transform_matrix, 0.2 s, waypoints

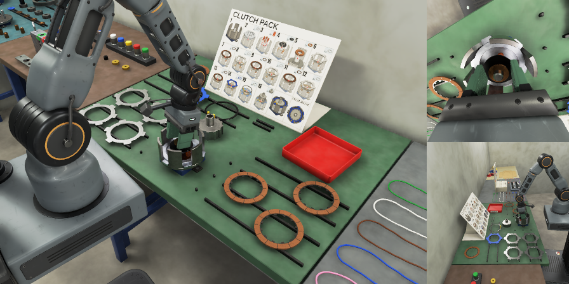R 375 45 83, -22 2 -97, 9 100 0, 47. Base. Camera -63 -631 703, 50 60 -62, 76 -64 -1
matrix: -0.971 0.089 -0.222 0.375 0.087 0.996 0.019 0.045 0.222 0.000 -0.975 0.083; gripper: 0.047
base: 0.000 0.000 0.000

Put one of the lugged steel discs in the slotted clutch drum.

matrix: -0.974 0.081 -0.213 0.373 0.079 0.997 0.016 0.054 0.213 -0.002 -0.977 0.106; gripper: 0.052
